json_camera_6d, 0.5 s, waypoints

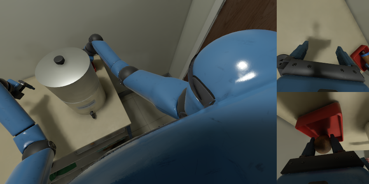R -373 -193 847, -62 41 67, 20 91 -37, 50. L -592 20 651, -22 24 95, 44 -84 32, 94. Base. Head -37 60. Camera 698, 0 -50 -87
{"right": {"position": [-0.373, -0.193, 0.847], "rotation": [0.756, 0.099, 0.647, 0.199, 0.907, -0.372], "gripper": 0.050}, "left": {"position": [-0.592, 0.020, 0.651], "rotation": [-0.873, -0.481, -0.080, 0.435, -0.843, 0.316], "gripper": 0.094}, "base": [0.000, 0.000, 0.000], "head": [-0.650, 1.050]}

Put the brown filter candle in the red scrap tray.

{"right": {"position": [-0.352, -0.184, 0.878], "rotation": [0.766, 0.093, 0.636, 0.202, 0.905, -0.375], "gripper": 0.047}, "left": {"position": [-0.593, 0.020, 0.651], "rotation": [-0.875, -0.478, -0.079, 0.434, -0.845, 0.312], "gripper": 0.094}, "base": [0.000, 0.000, 0.000], "head": [-0.650, 1.050]}
